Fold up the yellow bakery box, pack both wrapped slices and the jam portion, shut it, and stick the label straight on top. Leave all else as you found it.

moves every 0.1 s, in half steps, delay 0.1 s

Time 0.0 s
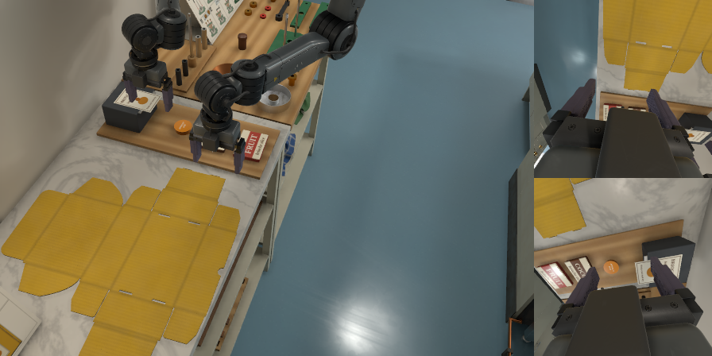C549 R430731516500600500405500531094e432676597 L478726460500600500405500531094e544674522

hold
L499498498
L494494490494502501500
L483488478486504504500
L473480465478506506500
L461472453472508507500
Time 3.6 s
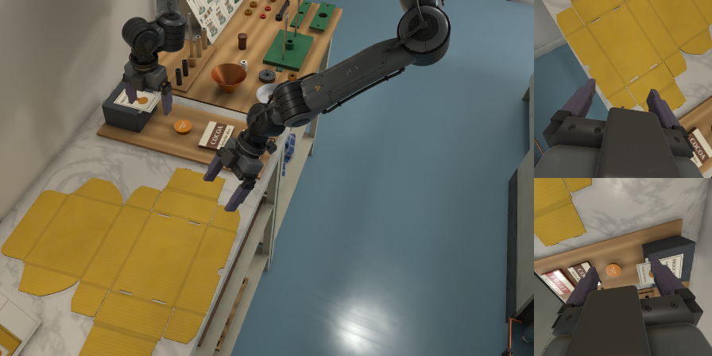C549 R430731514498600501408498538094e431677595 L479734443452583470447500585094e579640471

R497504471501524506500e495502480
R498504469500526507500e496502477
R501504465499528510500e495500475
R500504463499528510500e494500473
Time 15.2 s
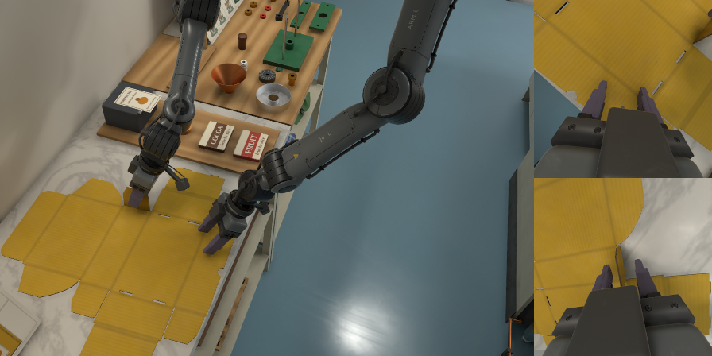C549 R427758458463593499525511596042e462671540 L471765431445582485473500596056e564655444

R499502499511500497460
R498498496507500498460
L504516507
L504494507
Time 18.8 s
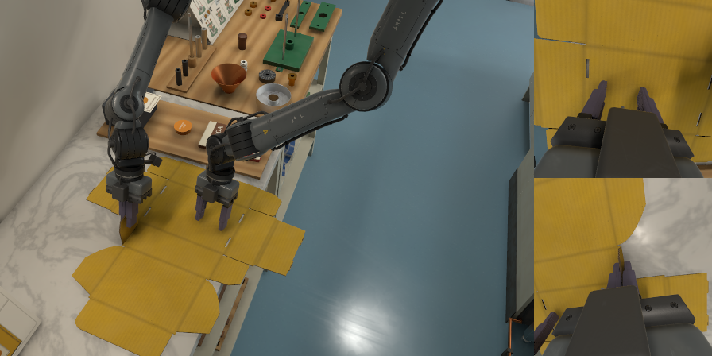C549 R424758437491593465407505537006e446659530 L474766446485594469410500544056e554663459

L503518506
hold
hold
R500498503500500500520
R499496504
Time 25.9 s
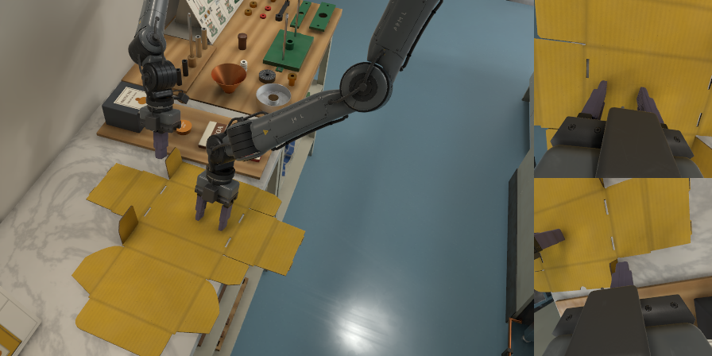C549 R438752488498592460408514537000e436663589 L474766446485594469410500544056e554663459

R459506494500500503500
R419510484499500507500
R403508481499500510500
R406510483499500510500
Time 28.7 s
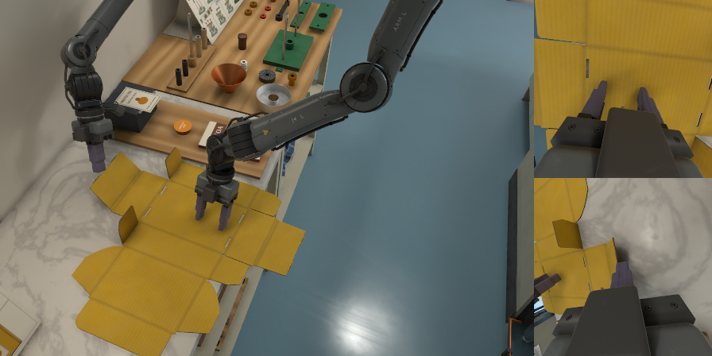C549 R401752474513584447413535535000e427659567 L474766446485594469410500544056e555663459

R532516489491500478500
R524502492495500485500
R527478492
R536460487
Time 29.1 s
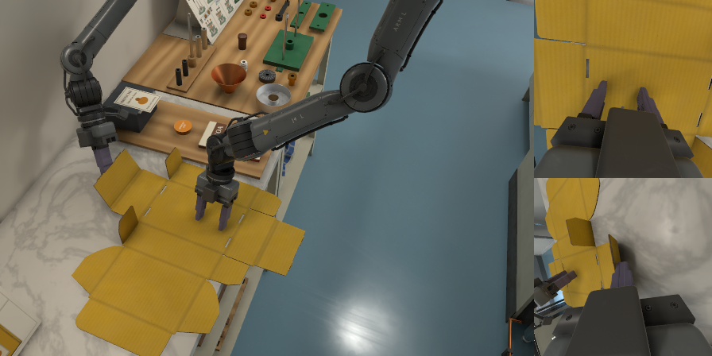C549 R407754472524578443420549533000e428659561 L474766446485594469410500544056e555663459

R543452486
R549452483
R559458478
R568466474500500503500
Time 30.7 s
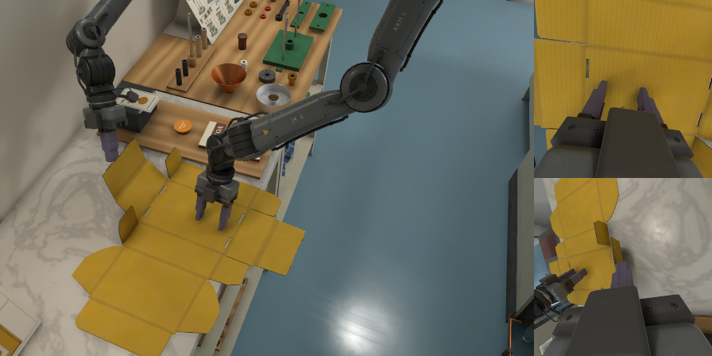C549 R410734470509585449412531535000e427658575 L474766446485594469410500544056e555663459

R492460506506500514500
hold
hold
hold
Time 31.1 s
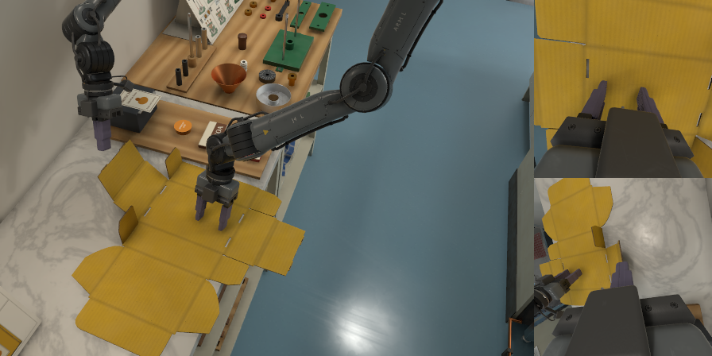C549 R409729471504587451410524536000e426657577 L474766446485594469410500544056e555663459

R536506490509492508540 L507504504501500499460
R573512478518484516540 L509488503501500499460
R591514470519482518540 L515466495500500500460e525494477
R587516469519484518540 L515450484500498503460e536490468
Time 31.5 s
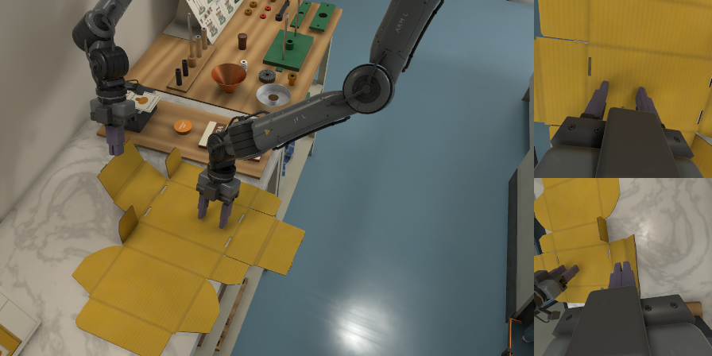C549 R419730468501591459406514531010e427659573 L475764446485594470410500544044e556664458

R581524472518484516539 L524458465500498503464e547490464
R580534473515486514500 L538474448500496506500e554490463
R574548474 L545488435500496508500e557488463
R567560472503498503500 L544496429500496508500e553484467
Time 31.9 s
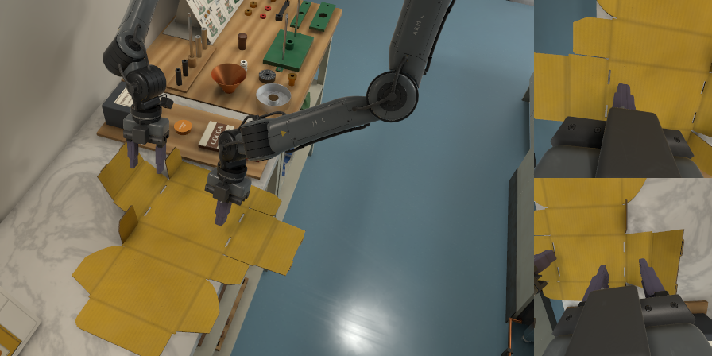C549 R437736461494595469402500521056e433662561 L482756437482593469409497542000e566661450

R559568478 L542500429500496508500e547484470
R552570480 L544500429500496508500e547484473
R535570486 L544500429500496508500e544484476
R517566494 L543502431502496507500
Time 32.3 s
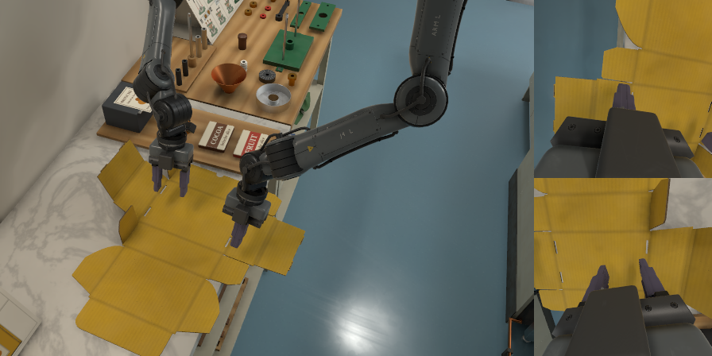C549 R450752457493595470402500521056e440666554 L492756421478592469409491540000e577658443

R504554498 L538510437502496507500
R501542501 L532520448502498507500
R500530503 L522532471
R499522501 L507538490499500501500
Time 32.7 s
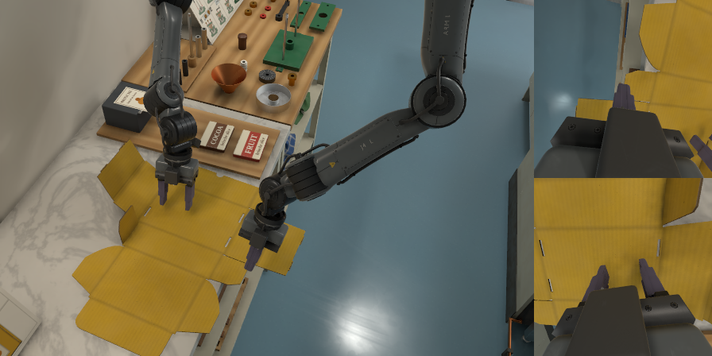C549 R451763456493595470402500521056e444667550 L500759408474591469408486537000e584656441

R499516501 L497534500
R500512500 L500524500
R503512500 L503512500
R503512503
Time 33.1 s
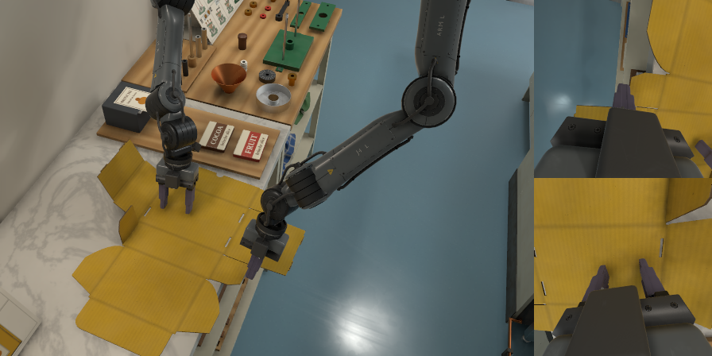C549 R451766456493595470402500521056e446668548 L500765408473591469408486538000e581658443

R504514504
R504518504
hold
R506518505
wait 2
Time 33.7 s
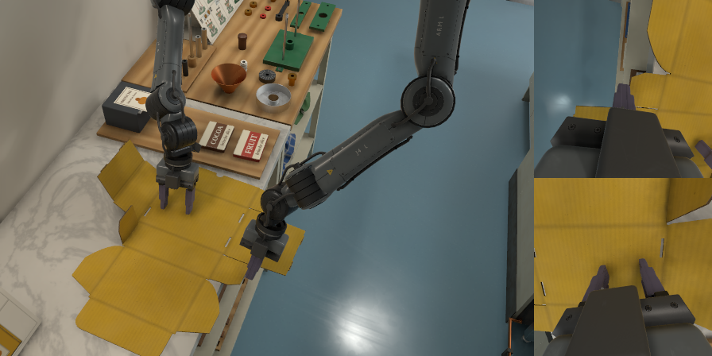C549 R451766456493595470402500521056e446668548 L499765408473591469408486538000e581658443

hold
hold
L504502501
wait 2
L504500501
hold
L503502500
L503512500
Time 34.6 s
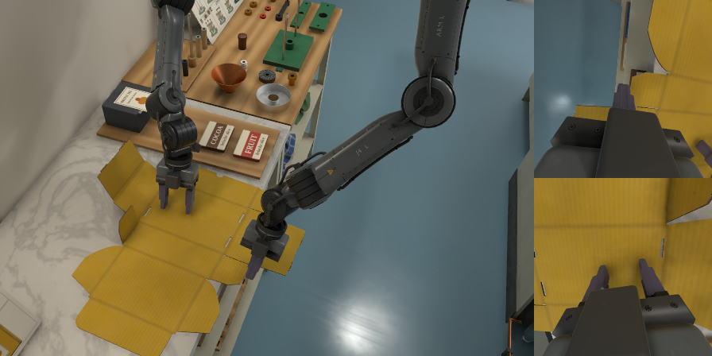C549 R451766456493595470402500521056e446668548 L500766408473591469408486537000e581658443

L500520503
L493516507
L489504506
L493488502e497494492
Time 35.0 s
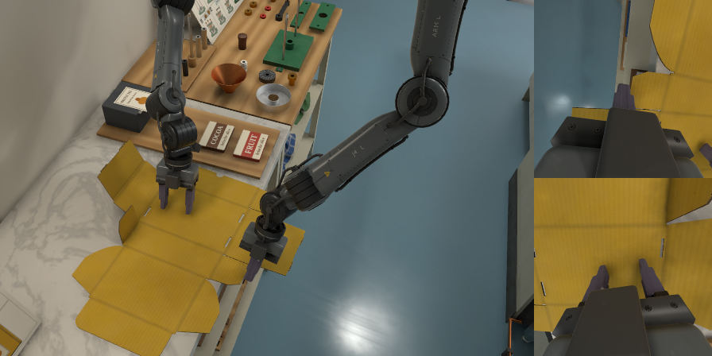C549 R451766456493595470402500521056e446668548 L498769409473591469408486537000e578659445

L496476502e508488486
L496468502
L493464502
L487458505502500504500
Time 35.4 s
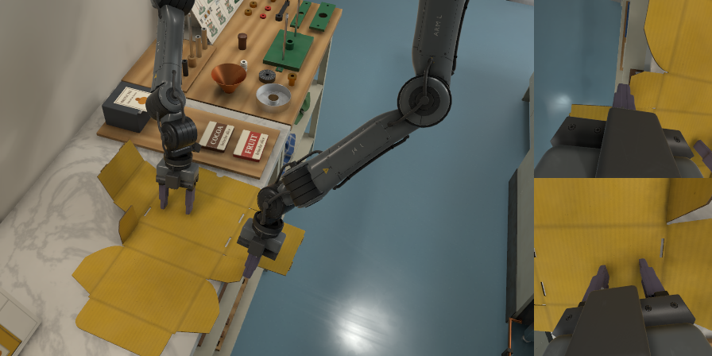C549 R451766456493595470402500521056e446668548 L498765409474591468408486537000e580657443

L479454508503500508500
L473458511508500518500
L468464514511500527500
L462472517511500529500
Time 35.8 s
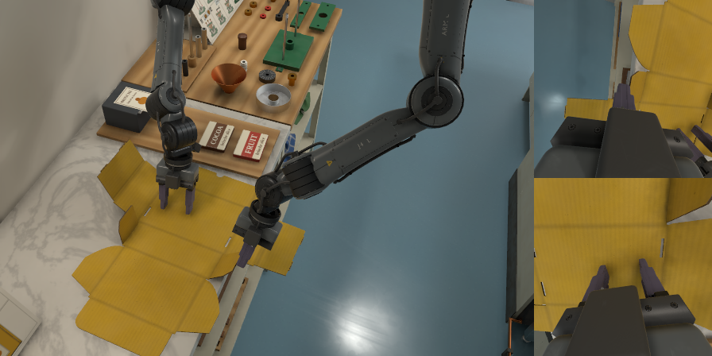C549 R451766456493595470402500521056e446668548 L492754411465589472410476536000e586656441

L455478518511500529500e509502503
L453490521511500529500e496508507
L450502521509500525500e484514515
L450518524506500514500
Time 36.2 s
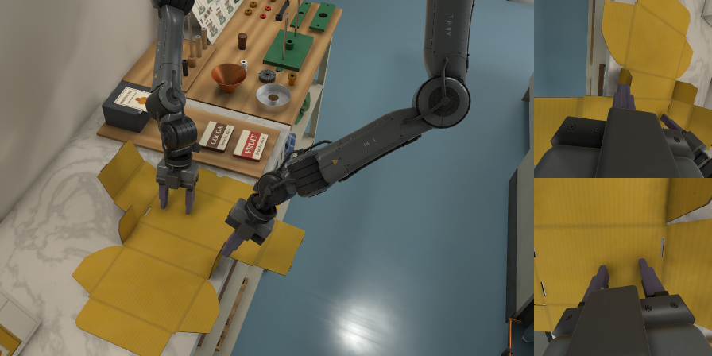C549 R451766456493595470402500521056e446668548 L483751415448583479417456534000e586657442

L451532523
L460542520
L469546515
L479542511
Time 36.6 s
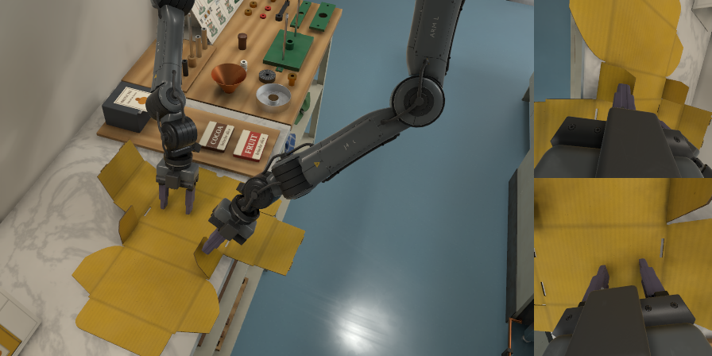C549 R451766456493595470402500521056e446668548 L472757419443580481420450532000e575661447

L489534506
L496522504
L501508501500500497500
L517476497495500487500
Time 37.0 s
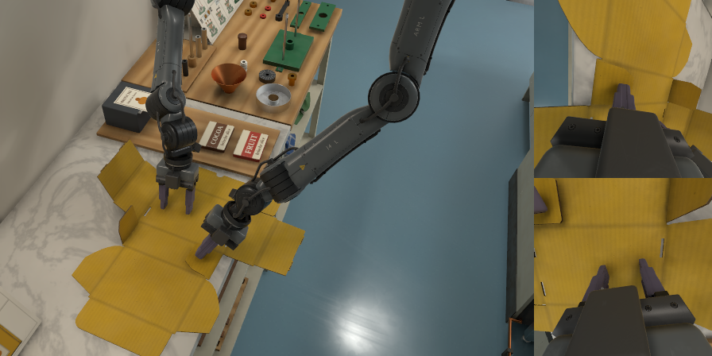C549 R451766456493595470402500521056e446668548 L469764421443580481420450532000e567663452

L535446489489500476500e544476456
L552440477488500469500
L559456475488500466500
L562476478489500468500
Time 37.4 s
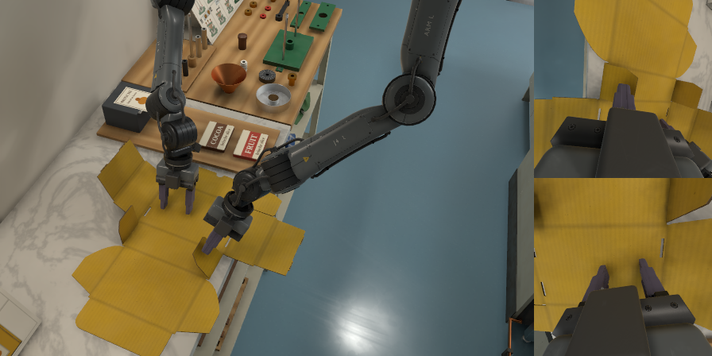C549 R451766456493595470402500521056e446668548 L475755418456586475413465535000e573659445

L559492478489500471500
L536498485492500482500
hold
L504500498
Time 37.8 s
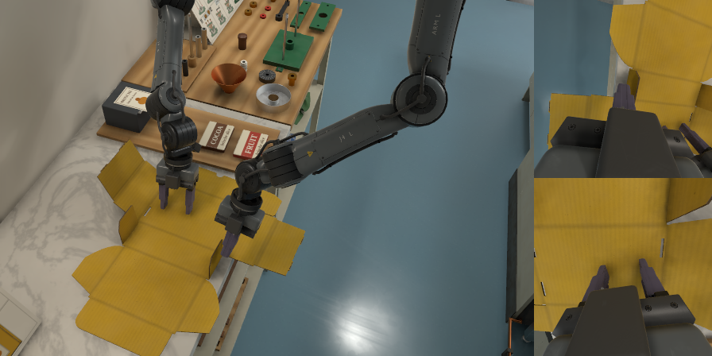C549 R451766456493595470402500521056e446668548 L485752414473591469408485537000e576656442

hold
hold
L543506507497500497500
L583510514493500496500e569494488
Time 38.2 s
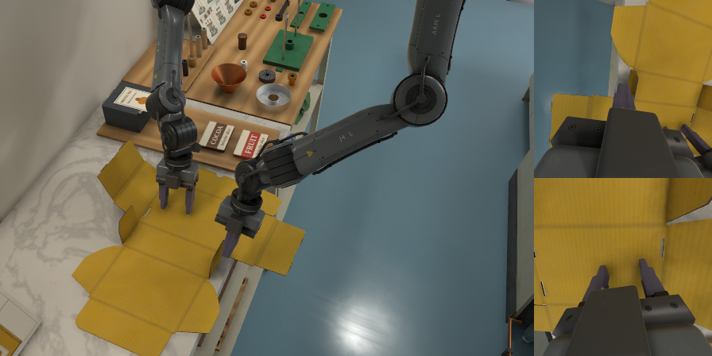C549 R451766456493595470402500521056e446668548 L486752414473591468408486537000e579656441

L601514518491500495500
L595510515491500495500
L595512515491500495500
L595512515491500495500
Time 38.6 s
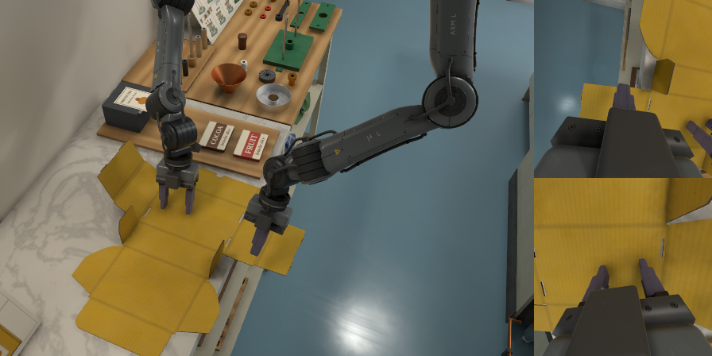C549 R451766456493595470402500521056e446668548 L507754417477590462408492538000e596654440

L594512517491500495500e558480497
L590514515491500495500e549480497
L568528509493500496500e528494502
L544542508496500496500e506508508
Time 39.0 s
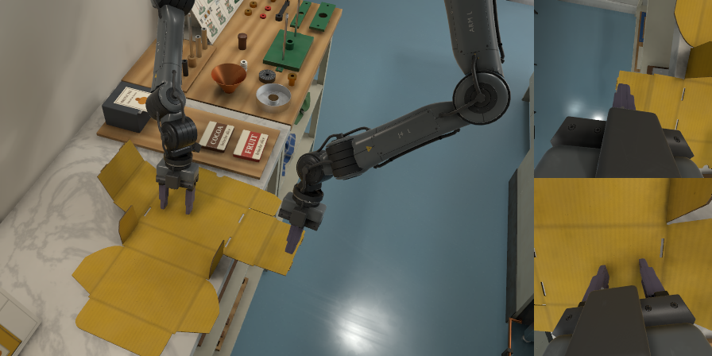C549 R451766456493595470402500521056e446668548 L527757421481588456408498538000e607651440

L519542506e489514509
L506538503
L500530500
L499522504
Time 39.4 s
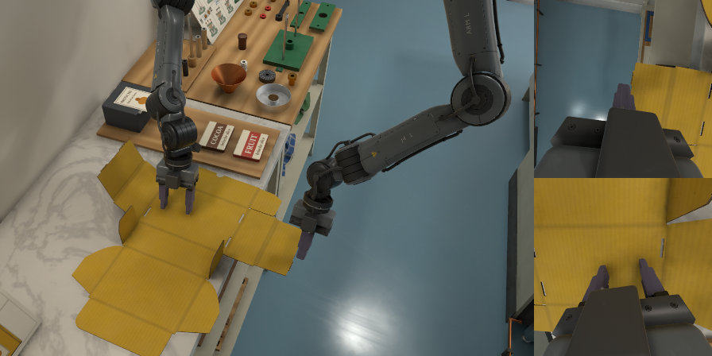C549 R451766456493595470402500521056e446668548 L530765421482587455408500538000e604653441

L492510506
L488502507
L490490505
L497482503
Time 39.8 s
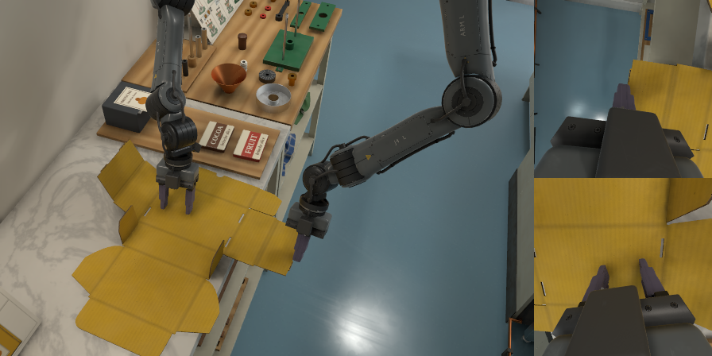C549 R451766456493595470402500521056e446668548 L528768422482587455407500538000e602655443

L497476503502500507500
L494474503505500513500
L492468506508500518500
L488464507509500522500
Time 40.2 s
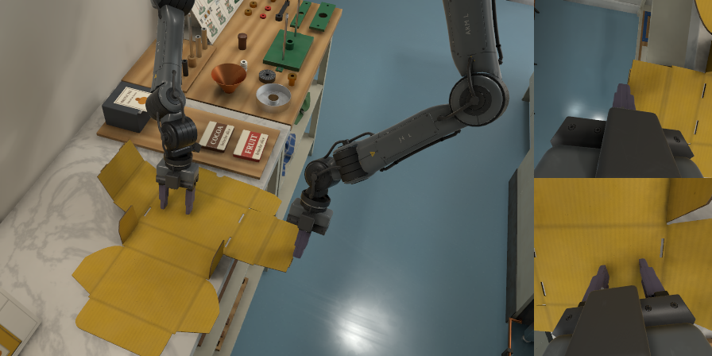C549 R451766456493595470402500521056e446668548 L528763422479587456407496538000e605653442

L483464509511500524500e528476491
L476466511511500527500
L471470514511502529500
L468476514511502529500
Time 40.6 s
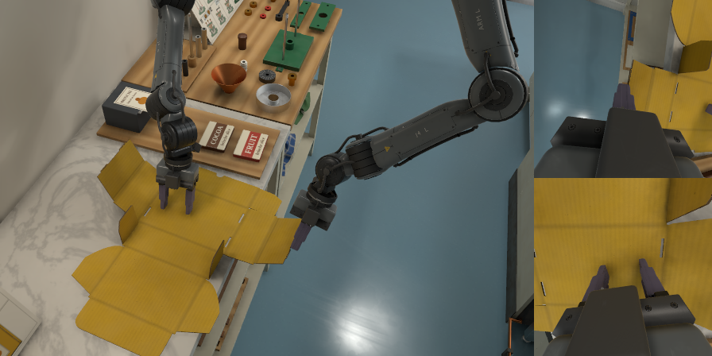C549 R451766456493595470402500521056e446668548 L525756423464585462409478536000e612648440

L469488515512500528500
L472504512511500527500
L476508511509500522500
L476500511506500517500
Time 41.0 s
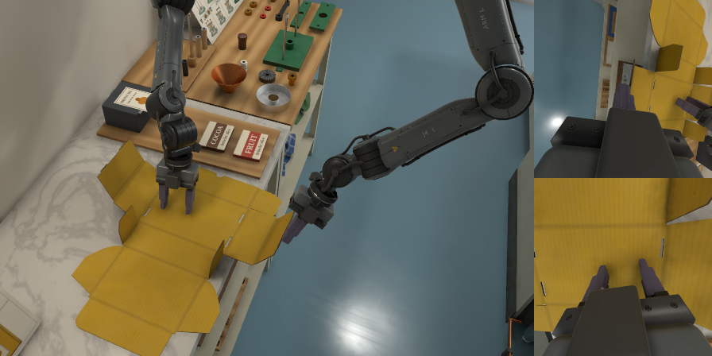C549 R451766456493595470402500521056e446668548 L519753426447579469416457534000e615648441

L475482512
L469466515e494492489
L460456520
L455454521
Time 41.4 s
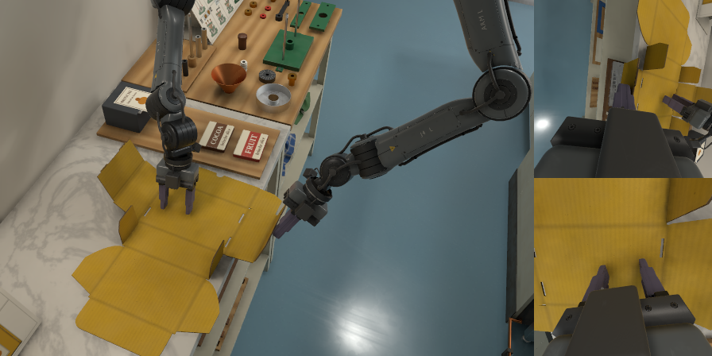C549 R451766456493595470402500521056e446668548 L512748429442576471419450533000e613649441

L444458524
L434466529500502497500
L425476534498502493500e440520496
L416490537497500492500e422528501
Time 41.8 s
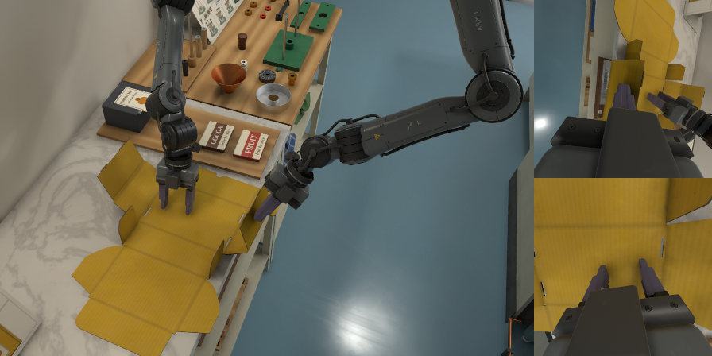C549 R451766456493595470402500521056e446668548 L500740433442576471419451533000e608650440

L413508537495500490500e410536511
L429518532495500487500e417532518
L495500506e483504501
L566478477e556474481
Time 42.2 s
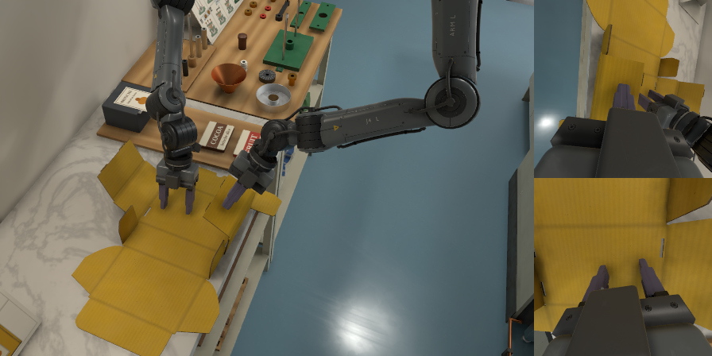C549 R451766456493595470402500521056e446668548 L482741441448579469416458534000e591657442

L606482457e588458479
L606492457499500499500e587456486
L605496458497500492500e576456489
L599492461495500485500e563458488
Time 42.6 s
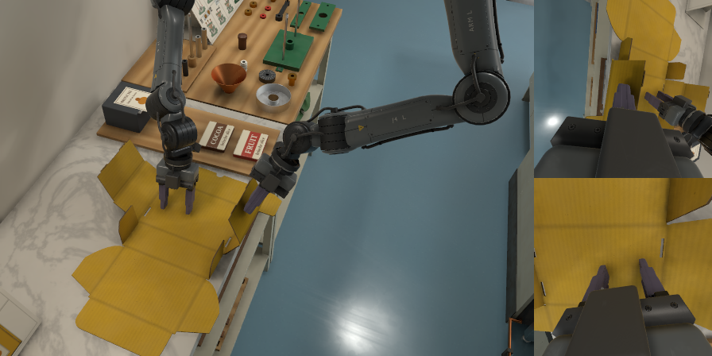C549 R451766456493595470402500521056e446668548 L499737434449580468415460535000e606649438

Re501500493 L566466474492500482500e538464486
L534444488491500478500
L511458494
L507488498497500494500
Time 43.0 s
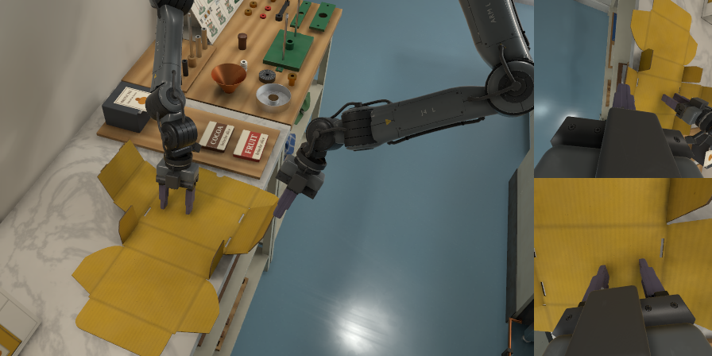C549 R451766456493595470402500521056e445667548 L514730428460584464411473537000e615641435

L504500501
hold
hold
hold
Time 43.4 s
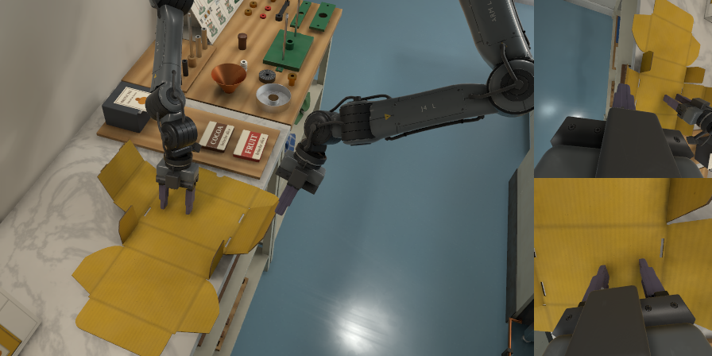C549 R451766456493595470402500521056e445667548 L514729428462585463410476537000e615641435

L514506541503500494500
L528510581504500490500
L536514596505502489500e502516513
L534514592505502489500e498516511
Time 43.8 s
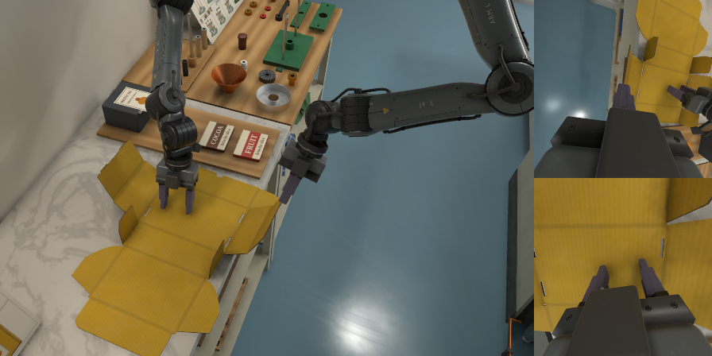C549 R451766456493595470402500521056e445667548 L518730439466587465409479537000e615643437

L530522588504502487500e491524516
L527538583505502489500e484528518
L513562553504500493500e472528509
L501582523e459528506
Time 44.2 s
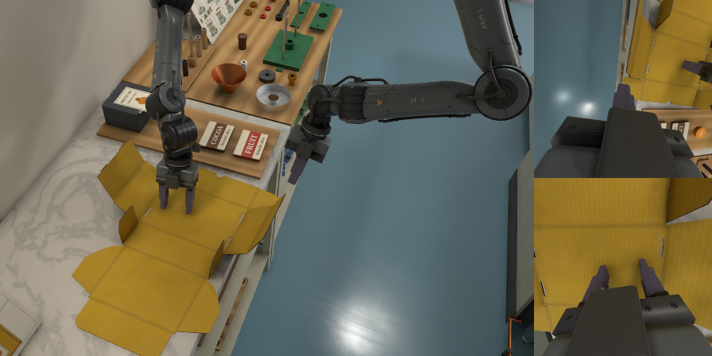C549 R451766456493595470402500521056e445667548 L523737458473591469408485537000e613648440

L492590506e455528510
L492590500e458530516
L493580499e464528515
L496564499
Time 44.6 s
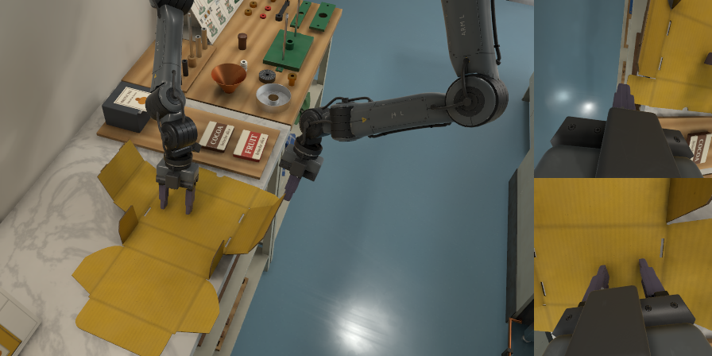C549 R451766456493595470402500521056e445667548 L521757459473591469408486537000e604654442

L499546499
L500534500
L500528500
L499522501
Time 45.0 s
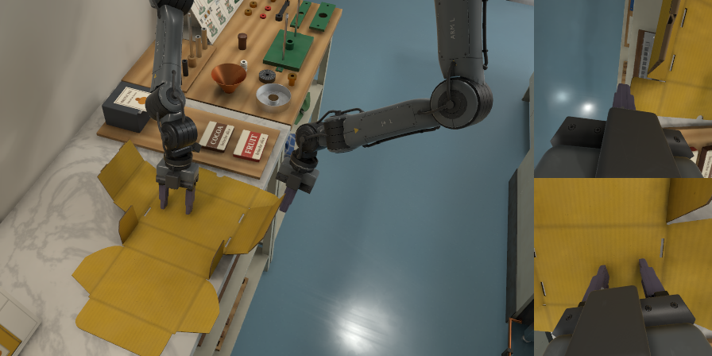C549 R451766456493595470402500521056e445668548 L520767458473591469408486537000e599659445

L496512504
L489502506
L493488504
L497476503
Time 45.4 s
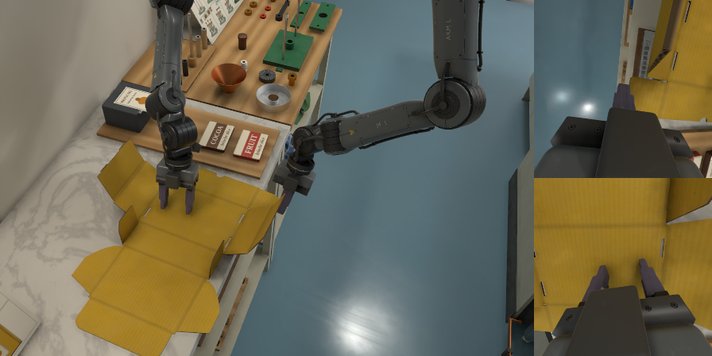C549 R451766456493595470402500521056e445668548 L518769459474591468408486537000e596661447

L496468502e504486487
L493464504
L486458506502500504500
L480454509503500508500
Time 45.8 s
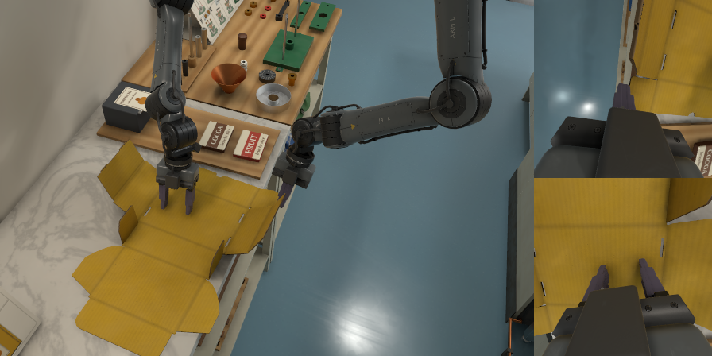C549 R451766456493595470402500521056e445667548 L517761460473591469408486537000e598658445

L473458511508500518500
L468464514511500527500
L461472515511500529500e505490489
L457480520511500529500e497498494
